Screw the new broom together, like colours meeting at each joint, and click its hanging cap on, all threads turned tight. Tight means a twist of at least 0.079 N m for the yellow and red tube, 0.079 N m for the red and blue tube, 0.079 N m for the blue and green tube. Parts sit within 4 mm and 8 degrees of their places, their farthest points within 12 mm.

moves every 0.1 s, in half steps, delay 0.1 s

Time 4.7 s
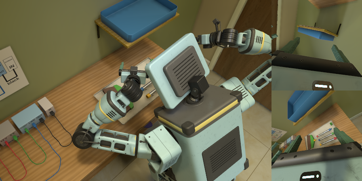C554 R584712490435557550575539553110e695696451 L511716447508528596400503508110e455751366

hold
R500496500 L500496500
R501484498e500482487 L501484498e501486498
R501470498e500464478 L501470498e504472497
R502458496e500454478 L502458496502500501500e504462497
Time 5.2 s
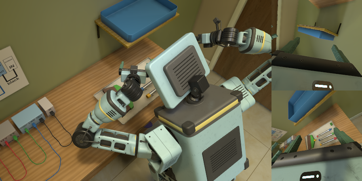C554 R584709490435557550575539553110e695693449 L511712446508528596400503508110e455748366

R501450498502500501500e498452481 L501450498e504456502
R500450500e497452483 L500450500e504454500
R500456500e498454486 L500456500e504458497
R500460500e498454486 L500460500e504460497
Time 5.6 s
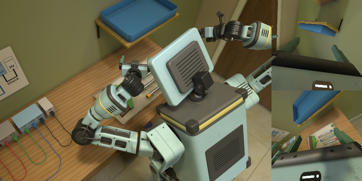C554 R584699490435556551575539554110e694685446 L512703446508528596400503508110e456741366

R500458500e498454486 L500458500e504460497
R500458500e499454488 L500458500e504460496
R500458500e499454488 L500460500e503460495
R500460500e500454487 L500460500e504460493
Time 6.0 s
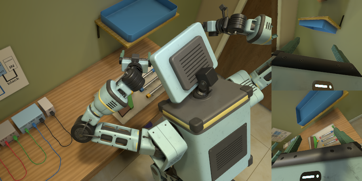C554 R585689489435556551575539554110e694673442 L512693446508528596400503508110e457730365

R500460500e498454486 L500460500e504460493
R500460500e498452486 L500460500e505462494
R500462500e498450486 L500462500e504462493
R499466502e498448486 L500464500e505462489
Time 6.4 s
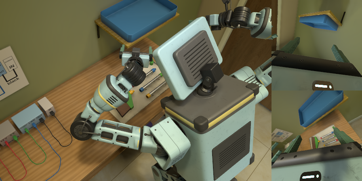C554 R585681489435556551575539554110e693665440 L512685446508528596400503508110e458724364

R499474502e496446485 L497474501e504468484
R498488504498500499500e494458486 L496488503e502482487
R498500504e494480490 L498500504498500499500
hold
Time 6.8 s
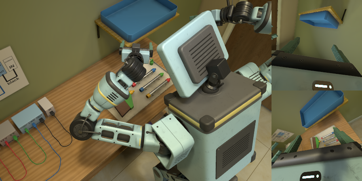C554 R584677490435557550575539553110e693654437 L511681446508528596400503508110e459717361

hold
hold
hold
B499498502
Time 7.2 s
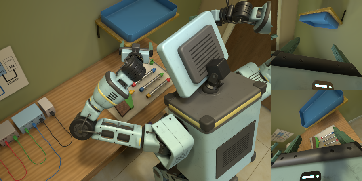C554 R584678490435557550575539553110e692654437 L511681447508529596400503508110e459717362

B498493508
B495485518
B493477527
B491471533
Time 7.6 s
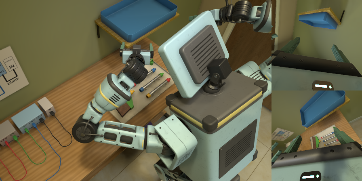C554 R584677491433557547573539557110e695654442 L513681444504528596400503503110e465717357

B490469536
B490469536
B492472533
B494477527
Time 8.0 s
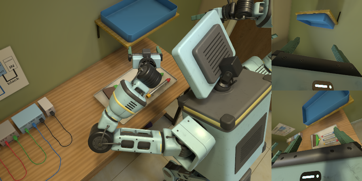C554 R586677493428557540566539564110e700654456 L520681439493528596400503492110e481717347

B495485518
B498494508
hold
hold
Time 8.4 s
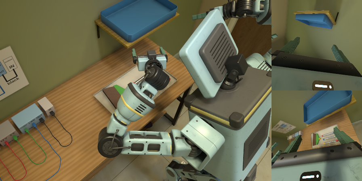C554 R586677493427557537564539566110e701654461 L522681437490528595401503489110e486717344

hold
hold
hold
L500500500
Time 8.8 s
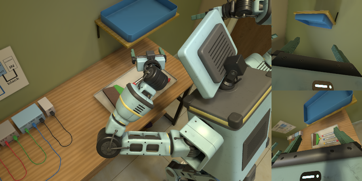C554 R585677493427557537564539566110e701654461 L522681437490528595401503489110e485717344

hold
hold
hold
R500502500497500501500 L500502500
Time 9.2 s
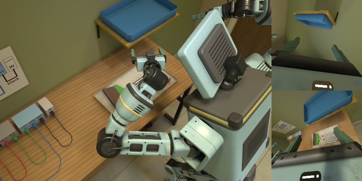C554 R585677493427557537564539566110e701654461 L521681437490528595401503489110e485717344

R500506500493500501496e504508520 L499506502498498495497
R499522502478502504500e506524550 L497522505497492479500
R499538506460506509495e508540573 L497540510496484460495
R500562513437510513500e511552581 L496564516491476437500
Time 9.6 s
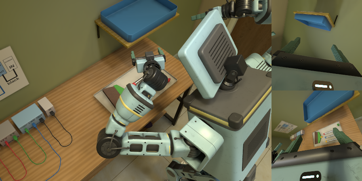C554 R585682494425560529564551558101e702659470 L521686438489532594403518483102e485719345

R500576513419512520493e515564581 L496578521489468423495
R498584513409516521500e519576579 L494590521489462414500
R498586513404518521494 L495594520488458411495
R496584516405522524500 L495596520487454411500
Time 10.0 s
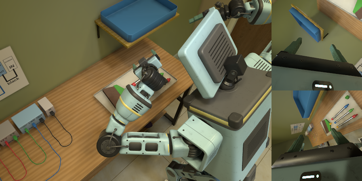C554 R585699497418557499557582506088e706674487 L520704442489546588438567458092e486728348

R496580518407526525493 L495594520488448413494
R495580520408528523500 L494598521487442411500
R495580520408530523494 L494600521487438411495
R495580524409532521500 L494600521486436417500
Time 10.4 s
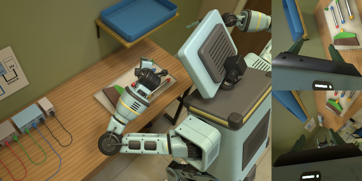C554 R584717501408535484537570440075e710697497 L518725447490560579511580441081e487739353

R492580525410534520493 L495596520488434422495
R488580528411536518500 L495594520488430427500
R487582530410536515493 L495596520487428428494
R487584531411538512500 L495598520486422430500
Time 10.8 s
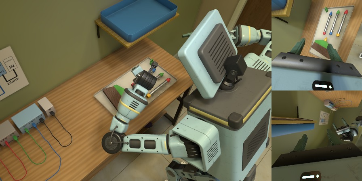C554 R581734507401513492510517402061e712720501 L517746452490573568576549458070e491751359

R486586529411538509495 L495600520486418430495
R486582524415538504500 L495596520486416435500
R489582521417536496494 L493594519485416441495
R491580518415536491500e479526510 L494592517487416446500
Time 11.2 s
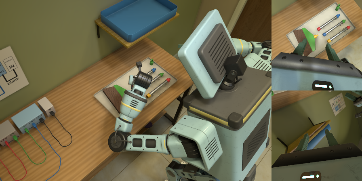C554 R578752513402512513483454413050e709736501 L516767456492584554599502512060e499764365

R493584514413536486500e476522512 L496594518488412449494
R494584508414536479500 L493596519486408453500
R496588500413534472500 L494598521483404453495
R496582494413532468500 L494590521483402458500
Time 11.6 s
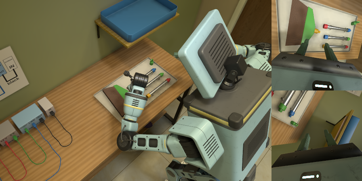C554 R577768515409534523459420457050e705741503 L514785460493591541573477565049e507773370

R498578490412528465497 L494580521484404465500
R500574487414524466500 L490562529485408472500
R499570484413520468500 L489544535486410475500
R498568481410516470500 L488526541486412479500
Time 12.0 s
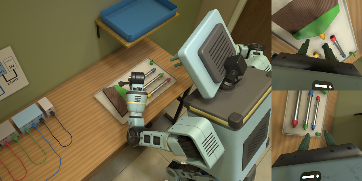C554 R577787512428569503434430527047e693747508 L512801466495597523498477597049e521780383

R496566480407514471500 L489514544485414481500
R496562480408512474500 L491508540488428487500
R496554480411510478500 L492504530490446493500
R499542484426508483500 L495502515495468497500
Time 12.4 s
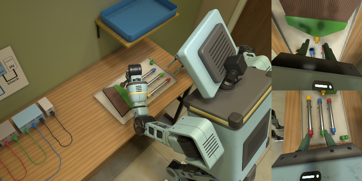C554 R576800508440570460429477566047e683756509 L511804474497599511447489584049e528776397

R499528488445504490500 L496500507498486499500
R499516493469502495500
R500508496486502497500
hold
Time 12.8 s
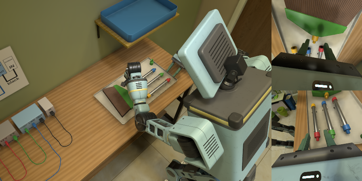C554 R576804507443559444430500571047e678761507 L510804475497599510441490580049e529775398

R500502500
hold
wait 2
R497506496 L500506500
R495518493500500500497 L503514499500502500497
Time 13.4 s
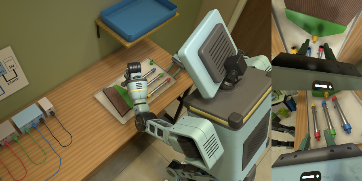C554 R576805507443560444430500571047e678761507 L510804475497599510441490580049e529775398

R491536487e493512496 L504534500
R487550480500502500500e490516493 L504548500500502500496e501514489
R489550486500502500497 L503554499
R493542492500502500496 L500548500500502500496
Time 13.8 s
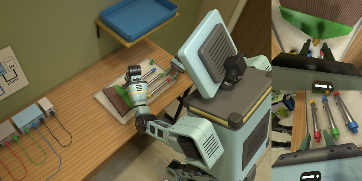C554 R573814503442559444430500572041e675765506 L511813475497599510443490581042e530777396

R497528496 L497536496
R501516498 L494520495
L493508496
R500502500 L495504497
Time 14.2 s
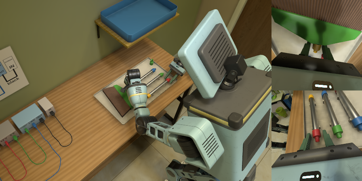C554 R573818503442559444431500572040e674767505 L510819475497599510443490582038e530779395

hold
hold
R500500500500500500460 L500500500500500500462
hold
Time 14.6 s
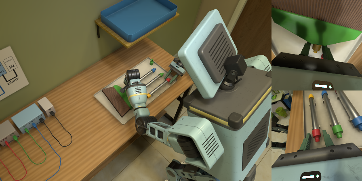C554 R573818503442559444431500572040e674767505 L509819474497599510443490582038e530778395

hold
hold
L500500500
hold
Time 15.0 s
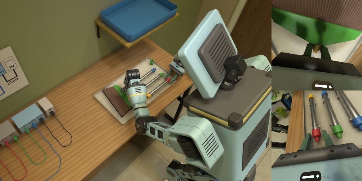C554 R573818503442559444431500572029e674767505 L509819474497600509443490582026e530778395

hold
hold
R500498500
R500488500499500502500 L500490500499500502500
R500476500496500504500 L500478500498500504500
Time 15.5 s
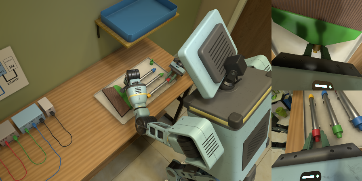C554 R573818503442559444431500572025e674767505 L510819474497600509443490582026e530778395

R500460500491500509500 L500460500496500507500
R500450500489500513500 L500448500493500510500
R500456500490500511500 L499452502494500508500
R500470500492500507500 L500468500497500505500
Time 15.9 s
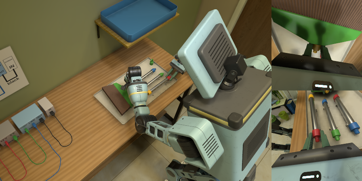C554 R573809503438552441431500572025e677766505 L509810474492599506443490582026e529775398

R501486498496498504500 L500486500498500504500
L498494499
R500500500
hold
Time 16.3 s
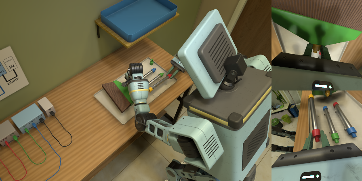C554 R573807502438549439430500572025e677766505 L509807474491599505444490582026e529775398

hold
R500498500 L501498498
R502494501503502504500 L504492496501500503500
R504484504510502512500 L512476486507498508500
R510474507517500520500 L520458474513496513500
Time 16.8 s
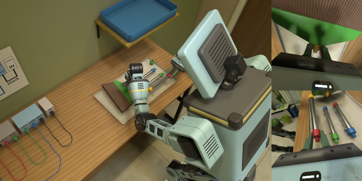C554 R573806503437549440431499572025e678766505 L510807474490599506444490582026e529775398

R514454512529500532500 L529442461521496517500e496534453
R519440516538502544500 L530432454527494522500
R515434514546504550500 L529436456534492526500
R509438509549504549500 L529448461538490528500
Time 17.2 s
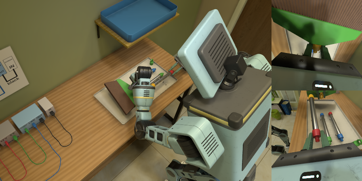C554 R576795506424543452437463568025e691762502 L516793466475594523443466575026e529785385

R497450501551506546500 L527456464541490530500
R486460493551508541500e531502478 L523462467543492530500e503532432
R479466485551508537500 L518468473538494528500e499524439
R476470481550510534500 L513476479528494521500e502516456
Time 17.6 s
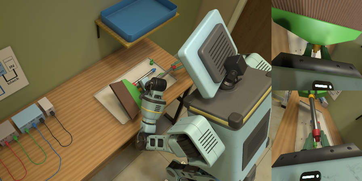C554 R575785505410530470458423548025e698762498 L521785458454575547450434556026e530792371

R473480478542510528500 L508486488516496513500e504510475
R471486477532508521500 L504494496506498505500e501504489
R477492479519504512500
R483496485509502504500
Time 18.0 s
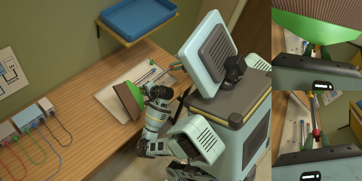C554 R570781501403520483476406525025e698765495 L523782456447566553454425547026e531793368

R489498490504500502500 L500498500
R496498496
hold
hold
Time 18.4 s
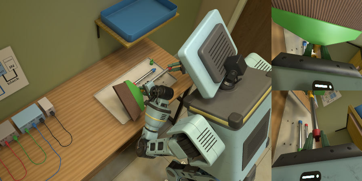C554 R568781499403519484478405523025e697765496 L522782456447566553454425547026e531793368

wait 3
R496500494
R492500489
R487500482502502501500
R484498479
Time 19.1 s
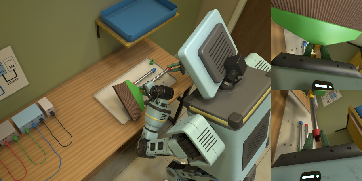C554 R567781498403519484478405523025e697765497 L522782456447566553454425547026e531793368

R485498481500500500500
R486498484499498497500
R487500487495498493500
R489500490487500487500
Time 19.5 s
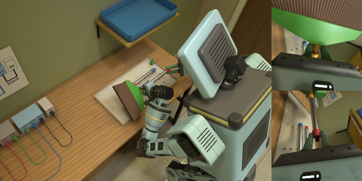C554 R563781494403520484477405522025e693764500 L522782456447566553453425547026e531793368

R495500493471500474500
R496500494457500461500
R498500495453500456500e467486526
R498500495454500457500
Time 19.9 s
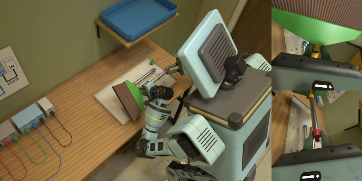C554 R563781493410537478457421543025e688762503 L522782455447566553453425547026e531793368

R503500499468500470500
R505498503482500487500
R509500504
R506498505
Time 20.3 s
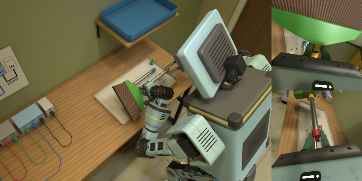C554 R563781493418548470444439556025e686760505 L523782456447566553453425547026e531793369

R504498504
hold
hold
R500500500500500500500
hold
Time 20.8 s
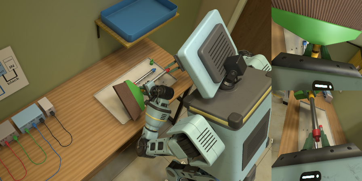C554 R564781494418548470444440557025e686760505 L523782456447566553453425547026e531793369

hold
hold
R500500500
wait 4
R504498502
R504498504
R504498504500498500510
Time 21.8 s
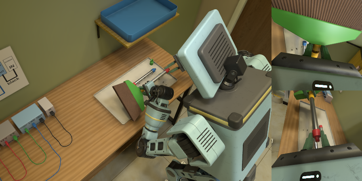C554 R564781493418548470444440557025e686761505 L523782456447566553453425547026e531793368

R502498501499498502508 L498500499499500502500
R497500496491492509525
R496502491482482518500
R491502491473470527520
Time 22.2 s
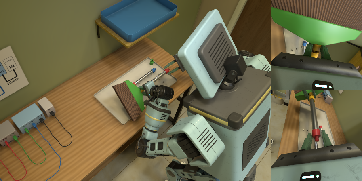C554 R563781493417543464444440557044e685763504 L522782456447566553454425547026e531793368

R489502490466462537500
R487498489465464538500
R492496489470470534500
R496494491479478525500
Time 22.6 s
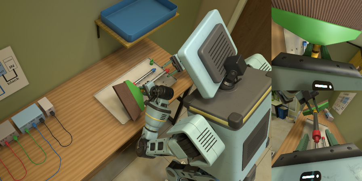C554 R561781491423512437444440557057e674778497 L522782456447566553454425547026e531793368

R498498495489486513500
R498500499496494504500
hold
hold
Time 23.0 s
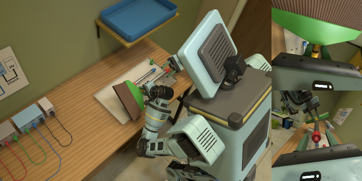C554 R561781490429500430444439557057e670780495 L522782456447566553454425547026e531793368

hold
R500500500524502523491
R500500500550502547488
R499500497568502565500
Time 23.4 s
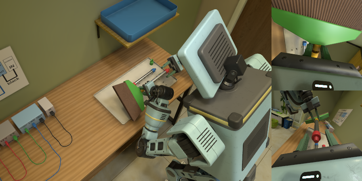C554 R561781490428499430453427550045e669782493 L522782456447566553454425547026e531793368

R499498497579502575500
R499498497584502578500e487520478
R501500498584500578495
R500500500585500581500
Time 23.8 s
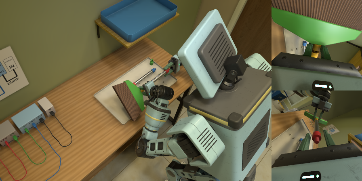C554 R561781490428500431495400505045e667786489 L522782456447566553454425547026e531793368

R500502500581500579500
R500500500574502571500
R500500500556502553483e492508489
R498498499511500510500
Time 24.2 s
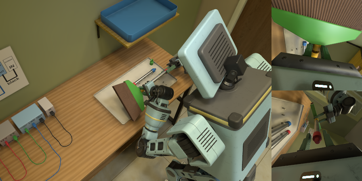C554 R561781490428499431547426452040e663790484 L522782456447566553454425547026e531793368

R500500500464498464500
R500500500434498436500
R501500498420500424500
R501500498413500419500
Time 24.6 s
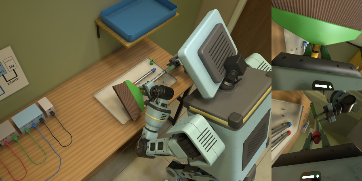C554 R561781490428500431529409471026e665788487 L522782456447566553454425547026e531793368

R501500498412498418500e517476529
R498500499413498419500
R500500500413498419500
R500500500413498419500
